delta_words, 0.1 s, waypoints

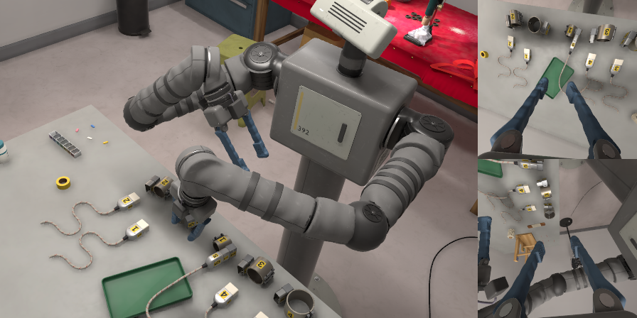R 98 783 821, 50 79 -35, 63 -5 77, 58. L -48 892 700, -12 97 23, 72 24 -65, 40. Camera 1956, 6 69 72, 100 -8 0

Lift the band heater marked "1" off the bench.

R left 26 down 114 near 20 tipaway 7 cw 8 tipleft 7 L right 0 tipaway 0
